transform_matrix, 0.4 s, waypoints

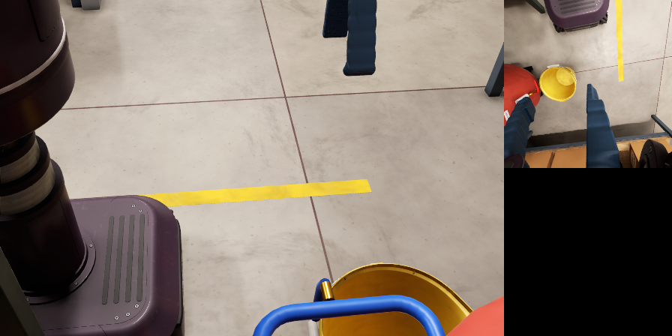R 536 6 703, 0 0 -100, 0 100 0, 116. Camera 323 -684 1126, 10 70 -71, 99 -11 2
matrix: -1.000 0.000 -0.001 0.536 0.000 1.000 0.000 0.006 0.001 0.000 -1.000 0.703; gripper: 0.116

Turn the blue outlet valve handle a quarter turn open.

matrix: -1.000 0.027 0.014 0.533 0.026 1.000 -0.011 -0.003 -0.015 -0.011 -1.000 0.700; gripper: 0.110
